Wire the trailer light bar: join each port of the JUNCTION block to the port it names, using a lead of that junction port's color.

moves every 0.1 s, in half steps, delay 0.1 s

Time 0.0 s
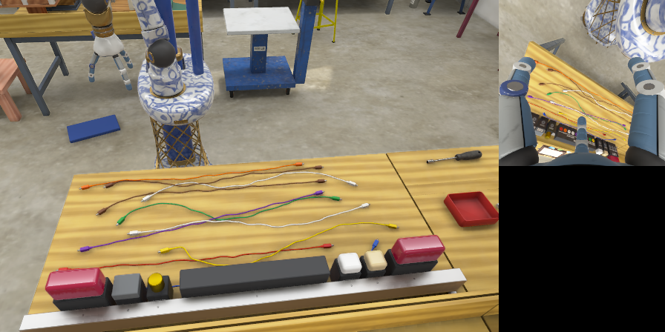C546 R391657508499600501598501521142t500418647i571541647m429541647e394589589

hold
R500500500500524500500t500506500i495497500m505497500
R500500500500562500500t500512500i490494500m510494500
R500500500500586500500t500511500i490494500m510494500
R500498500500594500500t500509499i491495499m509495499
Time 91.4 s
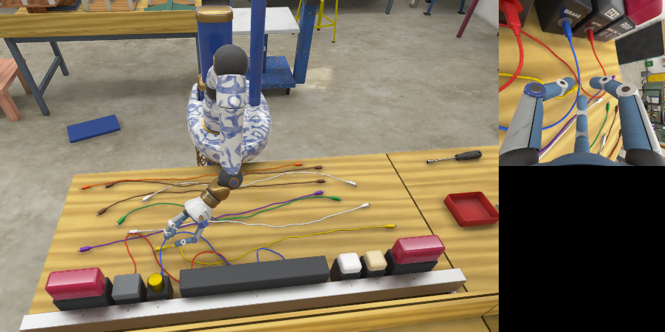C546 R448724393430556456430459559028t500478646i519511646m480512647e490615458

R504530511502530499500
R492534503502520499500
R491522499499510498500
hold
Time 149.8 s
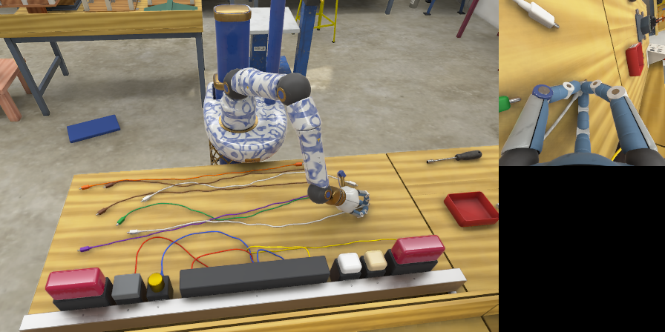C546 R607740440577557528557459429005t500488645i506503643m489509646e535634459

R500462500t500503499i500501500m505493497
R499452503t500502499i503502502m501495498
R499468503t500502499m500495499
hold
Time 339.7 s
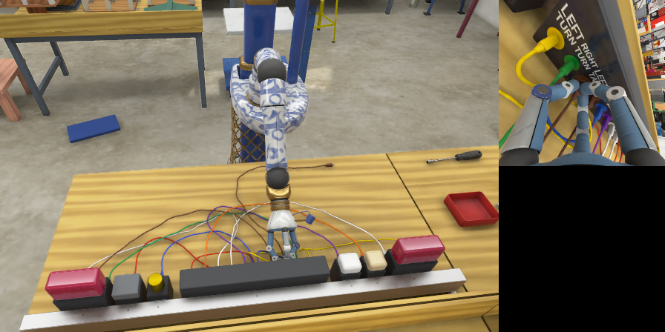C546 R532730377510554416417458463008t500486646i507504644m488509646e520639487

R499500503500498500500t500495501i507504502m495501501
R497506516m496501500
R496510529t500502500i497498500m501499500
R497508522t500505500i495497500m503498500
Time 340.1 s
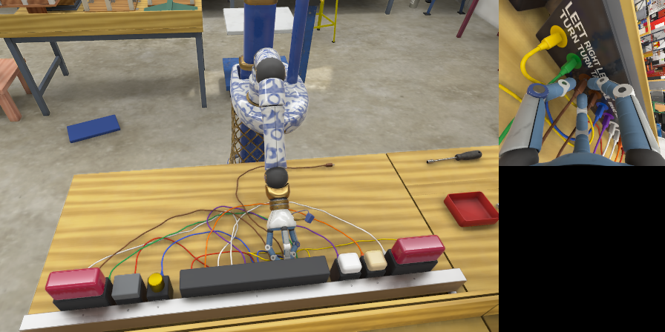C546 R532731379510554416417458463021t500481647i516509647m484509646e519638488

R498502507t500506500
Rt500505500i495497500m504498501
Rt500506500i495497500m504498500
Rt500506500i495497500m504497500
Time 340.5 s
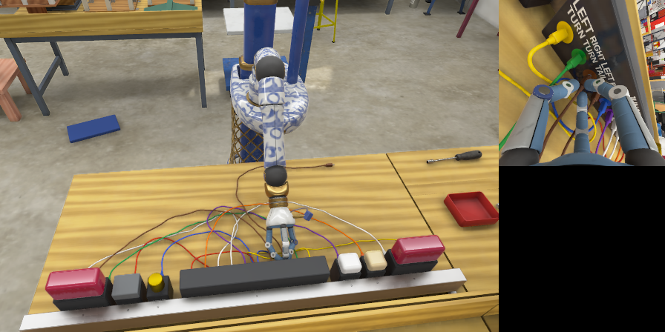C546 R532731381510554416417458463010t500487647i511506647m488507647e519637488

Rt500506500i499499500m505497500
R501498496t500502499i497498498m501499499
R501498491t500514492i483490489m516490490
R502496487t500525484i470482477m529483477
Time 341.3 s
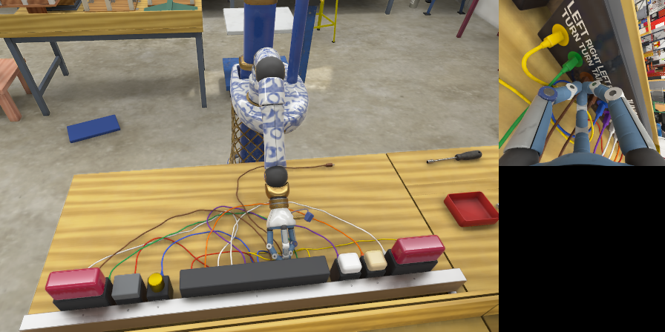C546 R532731379510554416417458463001t500493646i505504646m489506647e519638488

hold
hold
R502502493t500525482i470482471m534481470
R499500498t500511492i485491487m519489486
R499500503t500492499i506503498m499501497
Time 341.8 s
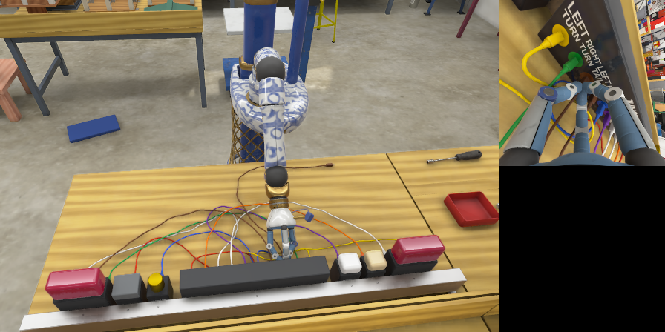C546 R532731379510554416417458463001t500493646i505504646m489506647e519638488

R500498506t500485501i514507501m491505500
R502480523500498500500t500485501i516508502m489506500
R502462540498494501500t500490501i512506502m490506501
R506464557492482501500t500497500i504502500m496502500e468450529
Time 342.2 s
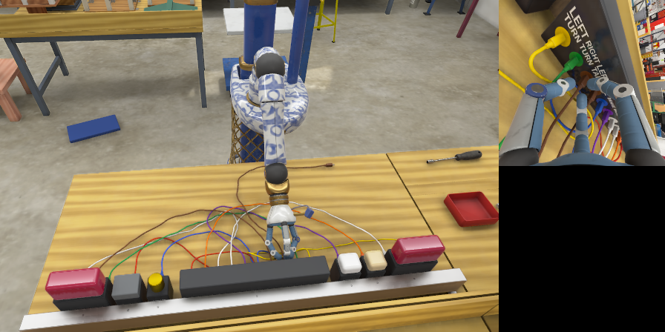C546 R532728382511553416418458462026t500478646i518510646m482510646e519635489

R511476572487472498500t500501500e446460528
R519486580486466497500i499500500m501500500e436472523
R522494584486464497500e437486519
R524502583487462494500e442494517
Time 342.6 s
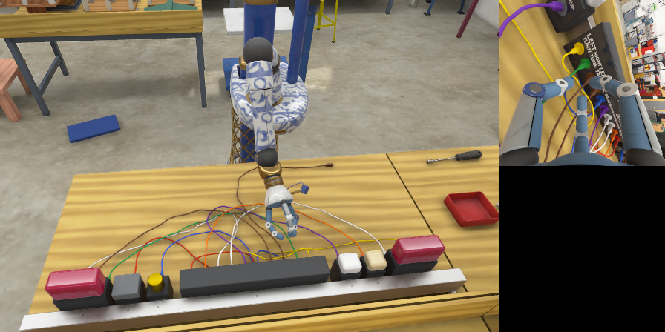C546 R536722398529545416426454450029t500478646i519511646m480511646e510626495

R524504585489460493500
R524504585490460495500
R524504585492462495500
R525506587494460496500
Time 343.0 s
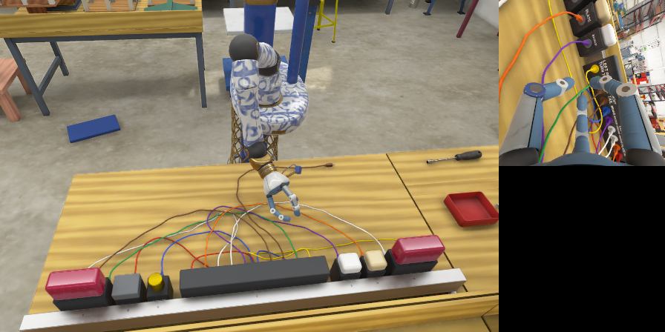C546 R542722417553537424440452436028t500478646i519511646m481512646e499625498

R526506589497460497500
R526504589499460498500
R527502586500458500500
R526502584503458501500
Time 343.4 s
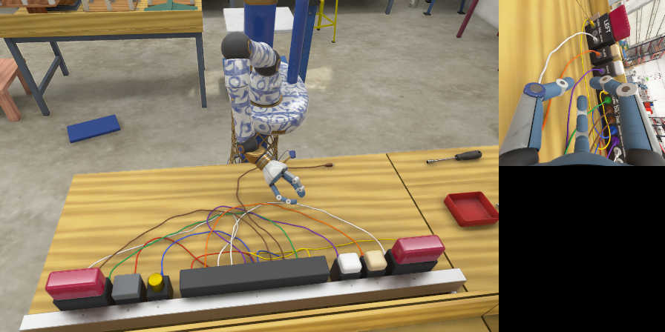C546 R548722437573534441460452422028t500478646i519511646m481512646e493625501

R526502584503460503500
R528502583505462507500
R530502583505462509500
R529502581504462511500
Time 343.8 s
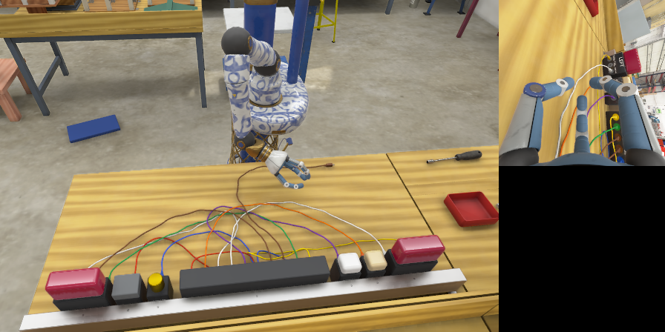C546 R555723456586538465485453413028t500478646i519511646m481512646e493622503

R529502579505462513500
R530502576505462515500
R532506576504462518500
R537514572502464518500
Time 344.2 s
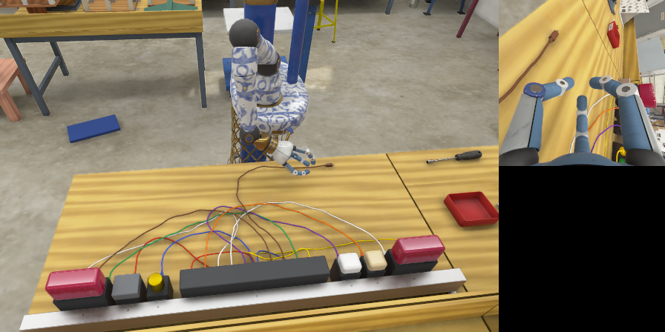C546 R562723476587548493517456412028t500478646i519511646m481512646e501615505

R541522562502466516500
R542532544500472513500
R537536527499482509500
R524522513500492506500
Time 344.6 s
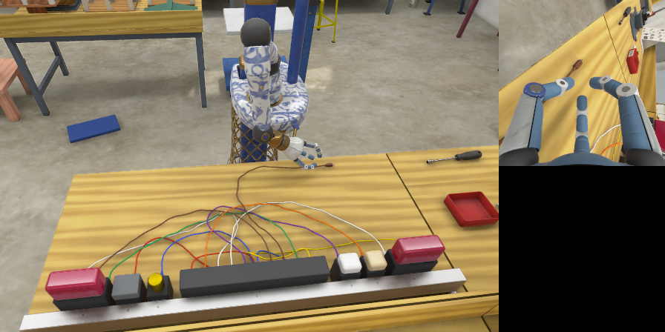C546 R570729486582556509538458417028t500478646i519511646m481512646e507615504

R508506504
hold
hold
hold
R521506505500498500500
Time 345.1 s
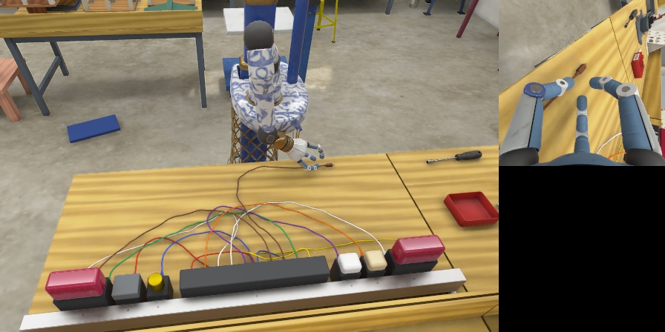C546 R572731487581558511540459418028t500478646i519511646m481512646e510616502

R545514511
R556520514
R554522514499500498500t500502500i499499500m502499500
R538524510t500508500i494496500m506496500
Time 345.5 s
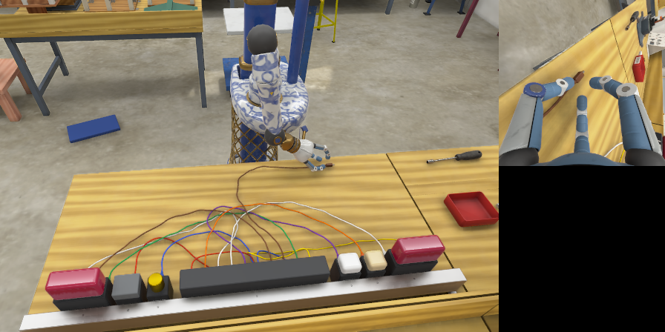C546 R581734490581557512541459418028t500478646i519511646m481512646e514621498

R520524503500500500500t500511500i491494500m510494500
R509518501t500504500i497498500m503498500
R503514501t500504498i494497497m506497497
R500514500t500504498i493496496m507494495
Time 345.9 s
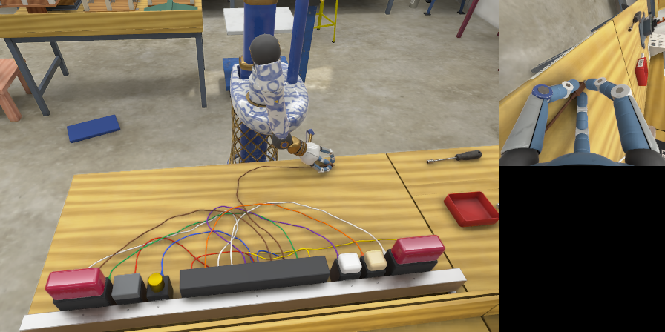C546 R585738491581557512541459418012t500487646i513507646m487509647e515624496

R499516498t500502499m507492496
R499516496m505491497
Rm505492497
hold
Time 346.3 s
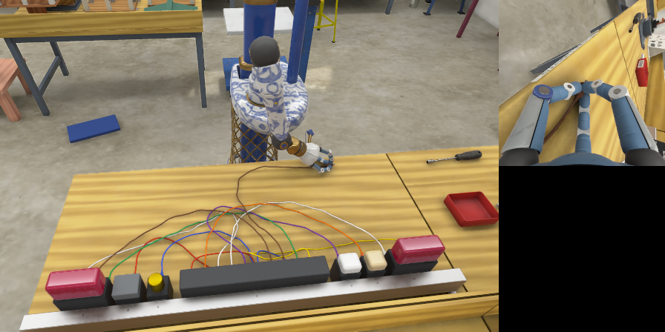C546 R585739492582556512541459418006t500491643i508504643m490512645e515625495

R500512494
R500498494
R500482494
R499462496t500502500m505493497
R498450501t500503499i502502501m501497499
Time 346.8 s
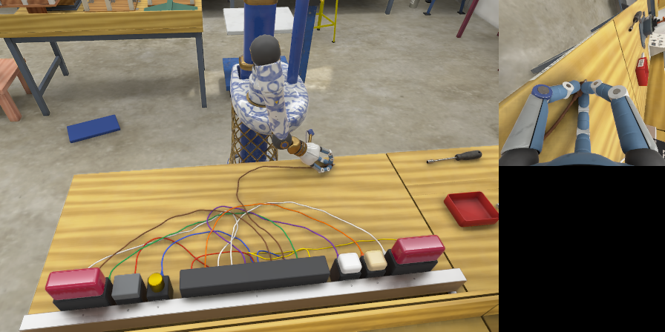C546 R585738491581557512541459418006t500488645i506503643m490510645e515623496

R501466502t500502499i504503502m499498500
hold
hold
Rm502497499
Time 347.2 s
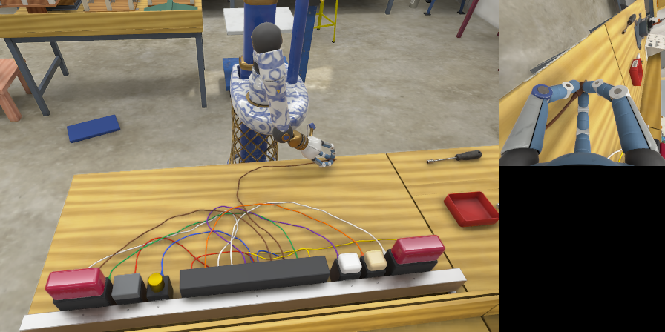C546 R585731491581557512541459418010t500487645i509506644m488510646e516617501

R501500496t500503499i498499500m504497499
R508496474t500505498i497498499m505496498
R515494454500504500500
R517494447499516498500i497498498m505496497
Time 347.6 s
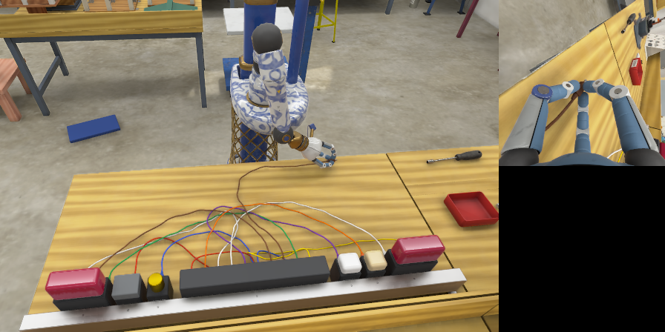C546 R586731488581557512541459418009t500488645i509505644m489510646e516617500

R517494447499530496500t500505498m505495497
R516494450497536499500t500506497i497498498m507494496
R516494451497538499500t500508496i496498498m508493495
R516494451499538496500t500509496i495497498m510492495
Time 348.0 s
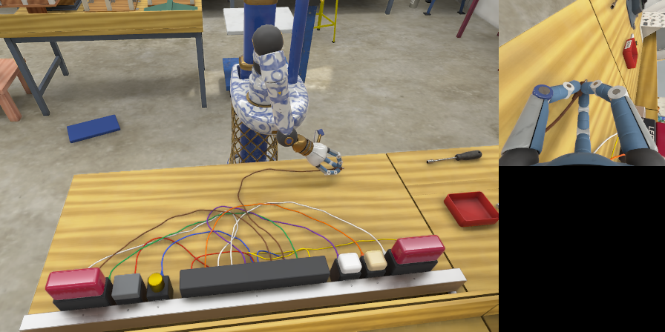C546 R590730476582556497525458413006t500489645i506503643m489510646e517618500

R518494449499538496500t500510495i495497497m511491494
R518494449497538497500i494496496m512490493
R518494451497538499500t500511494i493495496m513489492
R520494450499538498500i494495496
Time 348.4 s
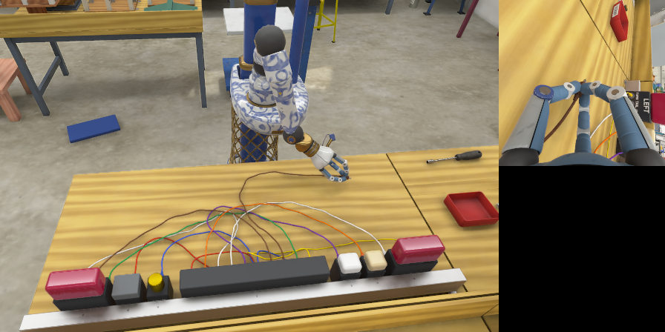C546 R594729463578555470496457410004t500490645i504503642m490511646e521618500

R520494450499538496500
R520494450497538497500
R520494450497538499500
R520494450497538499500
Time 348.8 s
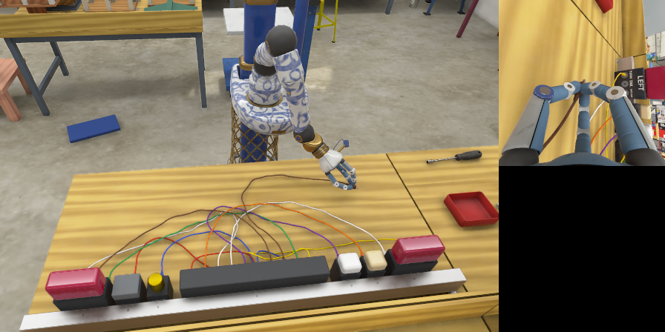C546 R598728452570553452474457414003t500490645i504502642m490511646e528618500

R520492450497538497500
R520494450499538496500
R521494448499538498500
R521494448497538499500
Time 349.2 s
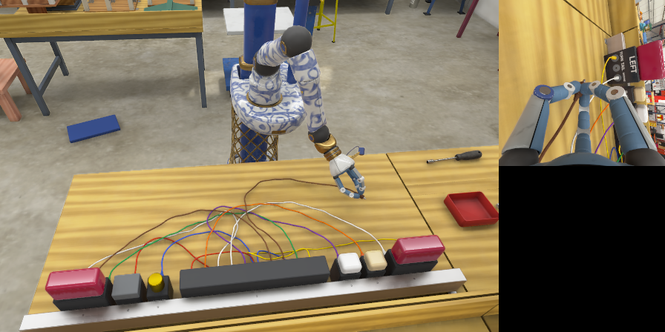C546 R602727440555552434450456425003t500490645i504502642m490511646e540619501

R522494449497538499500i495496497
R522494449499538498500
R522494449499538498500
R521492448497538499500
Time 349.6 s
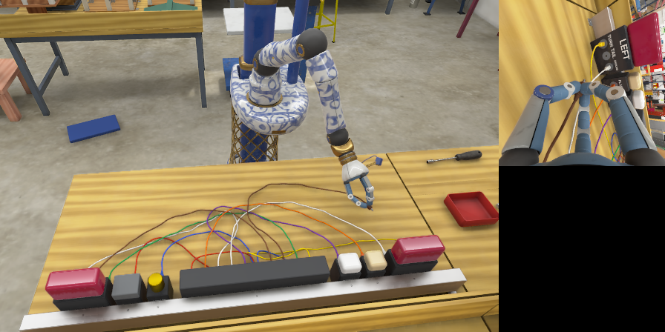C546 R606726428535551421431456442003t500490645i504502643m490511646e553622504

R521494448497536499500
R525496440499528498500
R529498428499520498500
R532506418t500512493i496496497
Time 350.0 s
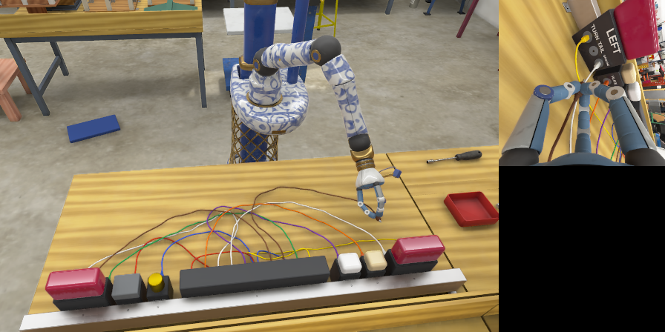C546 R610725415515549414419457461003t500490645i504502643m490511646e565630506

R533514416
R527520428
R521522448
R511514472
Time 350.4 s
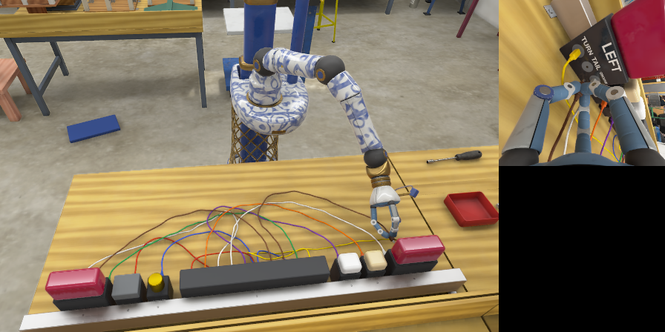C546 R617728398510550414417457465003t500490645i504502643m491511646e570645501

R504506492
Rt500510494i499497498m509489493
Rt500508496i502498500m507491495
hold
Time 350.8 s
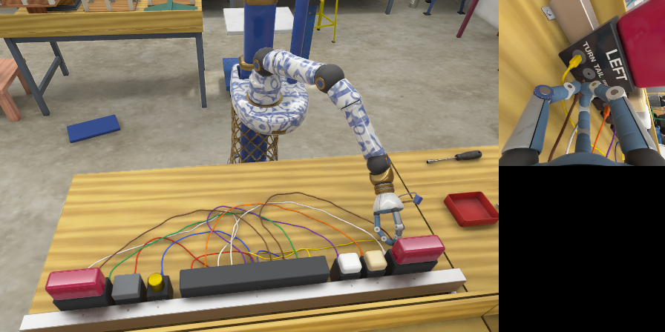C546 R618730395511549414417457465003t500490644i504502643m490511646e570650500

hold
Ri500498500m507490495
R502500493498504501500
R503502484497514499500
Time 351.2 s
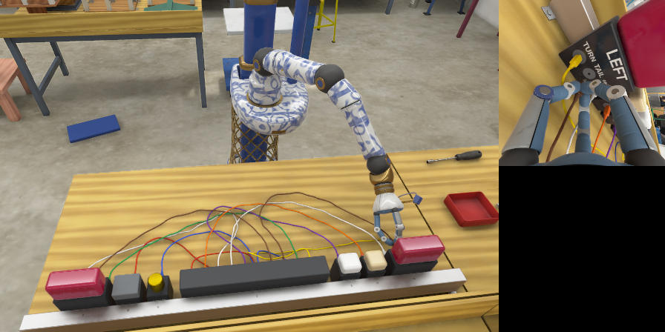C546 R618730395511549414417457465004t500490645i506502643m490511646e570650500

R505504479497518499500
R503504480497518499500
R500504483497514499500
R502502487i499500500
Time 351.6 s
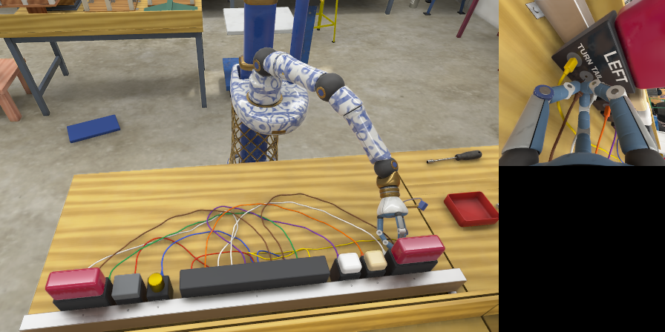C546 R619731391501548412413457476004t500490645i506501643m490511646e572659499

R500500487t500506497i495499497m509489493
R500498487
R500500489
R500500489t500507497i495499498m510489494
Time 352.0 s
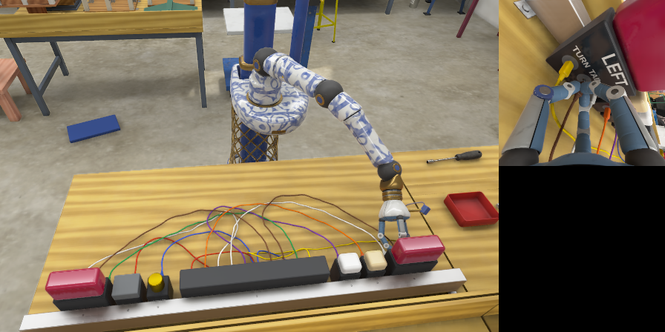C546 R619731388498547412413457478004t500489645i505502642m490510646e572664498

R500500487t500509496i494498497m512489492
R498502490t500510495i493497496m514488491
Ri492497495
Rt500510495m515487490
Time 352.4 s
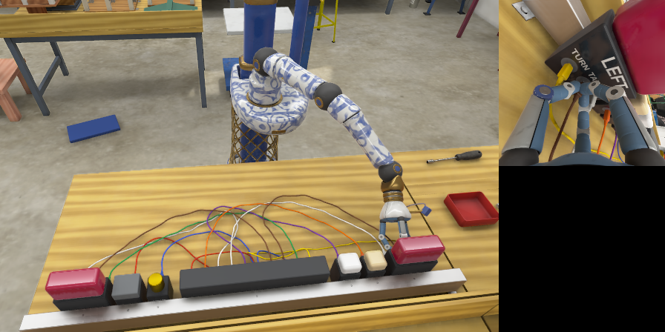C546 R619731387498547412413457478003t500490645i504501642m490510646e572666498

hold
hold
R499500496t500509496i494498497m513489492
R500500500t500502499i501502501m506493496
R500500500t500495501i509506504m497498500
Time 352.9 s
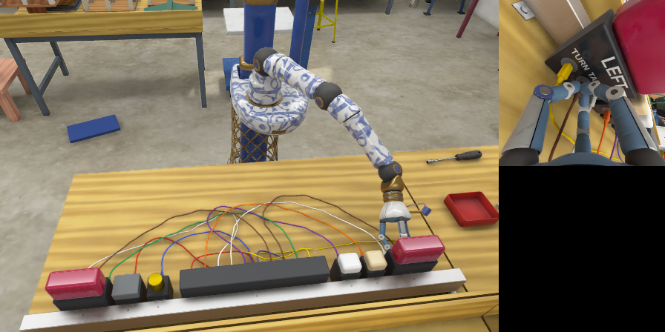C546 R619731387499547412413457478003t500490645i504501642m490510646e572666498

Rt500492501i512508504m494499500
R499500498501492502500t500492501i511507504m494499500
R501500502501484502500t500494501m495500500
R495504517498482501500t500495502i502501501
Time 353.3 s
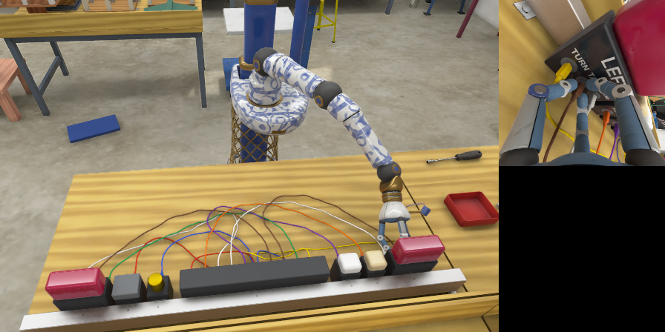C546 R619731387502547412414456475019t500483646i515509646m485509646e571664498

R489508529500482500500t500500501i498499500m502499500
R491506522t500504500i496497500m503499500
R495500508t500506500i496497500
Rt500506500i496497500m504498501
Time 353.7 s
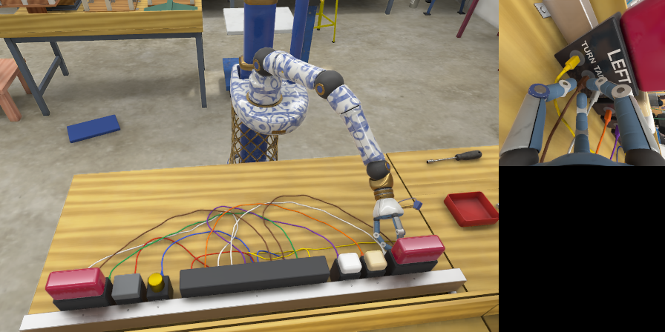C546 R618732391510547412417456467017t500483647i514508647m486508646e571655499

R500498500500500500500t500505500i495498500
Rt500506500i495498500m504498501
R499498498t500506500i495498500m505497500
R499496496t500500499i495497500m506497500
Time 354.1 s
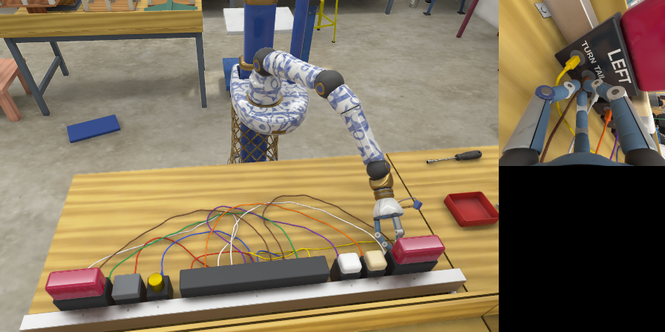C546 R618732391510547412417456466006t500489647i509505647m489506647e571654499

R497496492t500507497i493496496m508495496
R497496486t500519489i479488484m523487484
R497496480t500530481i469482471m533482470
R497498480t500532478i467481467m537480465
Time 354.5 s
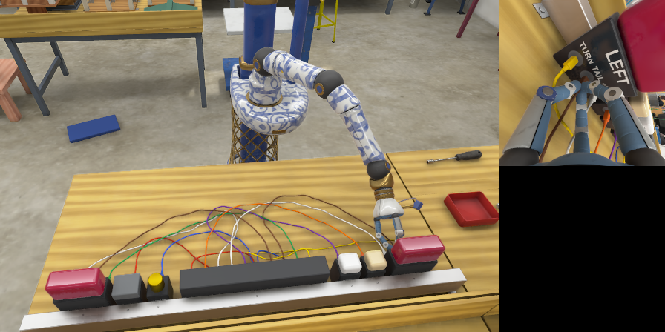C546 R618731390510547413417456466001t500491646i505503645m490505648e570655498

R498500482
hold
hold
R496500484
hold
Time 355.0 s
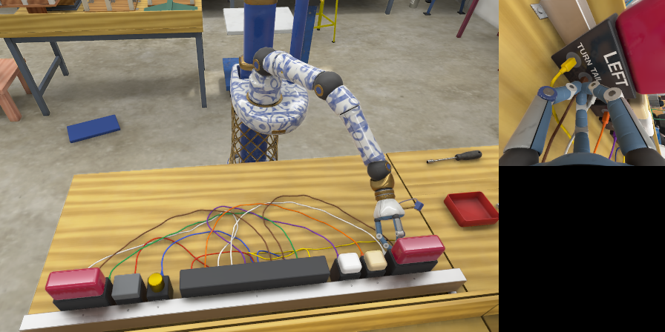C546 R618731389511548413417457466000t500492646i504503645m489505648e570656498

hold
R499500492t500526482i472483473m534481469
R499500498t500511492i487492488m519490485
R501500502t500493499i507504499m499502496
R499496504t500486500i515508501m491506499
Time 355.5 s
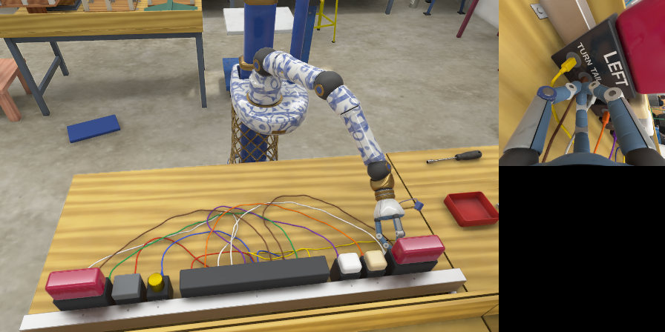C546 R618731389510547413416456466001t500491646i504503645m490505647e570655498

R499482515t500486501i517509503m490507500
R498466529i512507503e507450519
R494456547t500497501i505503501m496502501
R491456563i501500500
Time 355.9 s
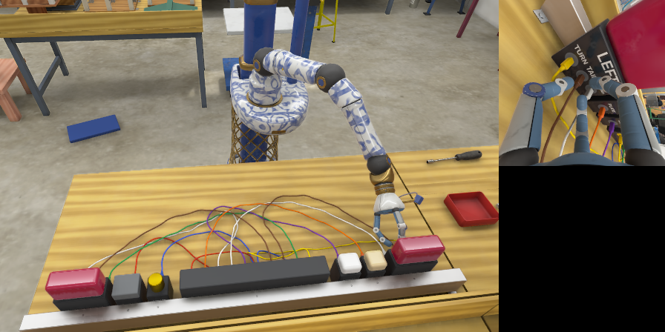C546 R617726394511547412417456466029t500477646i519511646m481511646e571649500

R491462574t500501500
R489468576m501500500
R491476574
R493482562
